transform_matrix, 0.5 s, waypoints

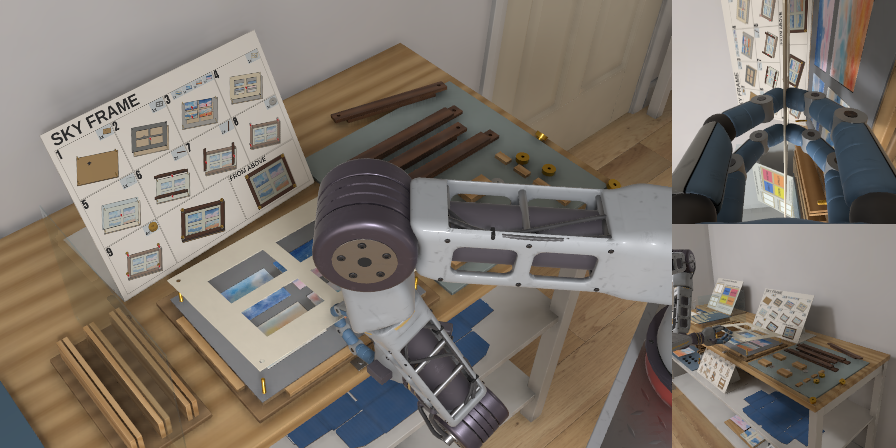R 667 38 902, 93 -35 -8, -7 2 -100, 0, tips 18 -4 146, 18 7 146, -18 6 145, -18 -5 145. Base. Camera 275 754 1919, 35 -60 -72, -86 -50 0
matrix: -0.349 -0.075 0.934 0.667 -0.937 0.017 -0.349 0.038 0.010 -0.997 -0.076 0.902; gripper: 0.000; thumb: 0.018 -0.004 0.146; index: 0.018 0.007 0.146; middle: -0.018 0.006 0.145; ring: -0.018 -0.005 0.145
base: 0.000 0.000 0.000

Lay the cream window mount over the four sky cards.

matrix: -0.349 -0.079 0.934 0.668 -0.937 0.006 -0.350 0.038 0.023 -0.997 -0.076 0.886; thumb: 0.018 0.027 0.124; index: 0.018 -0.035 0.112; middle: -0.018 -0.034 0.113; ring: -0.018 0.031 0.119
